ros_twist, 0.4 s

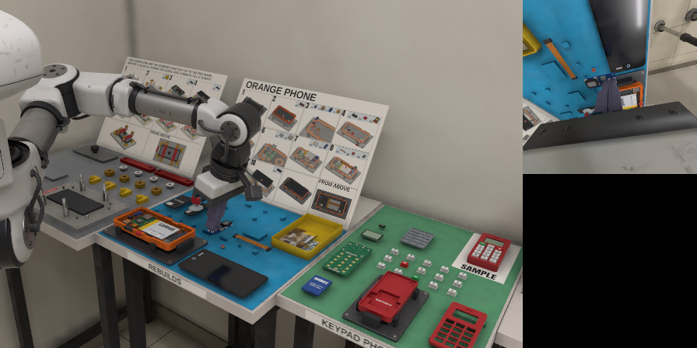R 632 -58 77, 0 27 -96, -100 3 1, 0. Base. Camera -25 -634 550, 75 53 -39, 59 -81 3

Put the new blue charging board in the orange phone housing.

twist: {linear: {x: -0.065, y: 0.173, z: -0.030}, angular: {x: 0.00, y: 0.00, z: 0.05}}
gripper: {position: 0.000}
cmd_vel: {linear: {x: 0.000, y: 0.000}, angular: {z: 0.000}}
